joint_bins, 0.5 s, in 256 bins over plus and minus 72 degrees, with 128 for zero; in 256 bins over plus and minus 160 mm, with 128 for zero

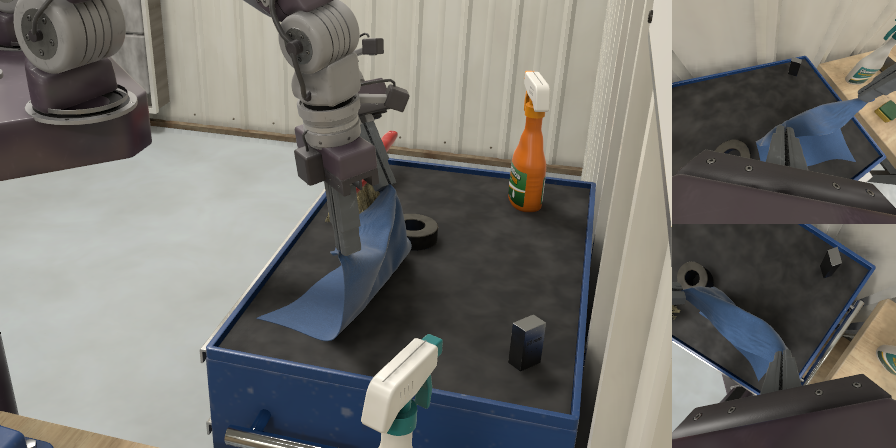R joints 59 36 104 13 36 -70, 295 -516 147, 15 1 -99, 1 -100 -1, 2. L joints -48 71 46 41 34 -62, 433 -369 142, 9 -64 -76, -99 -14 1, 3. Torso joints 861. Camera -131 -1294 626, 41 79 -46, 89 -47 0

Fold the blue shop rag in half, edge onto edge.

127 135 123 129 125 128 9 129 135 125 146 123 110 14 128
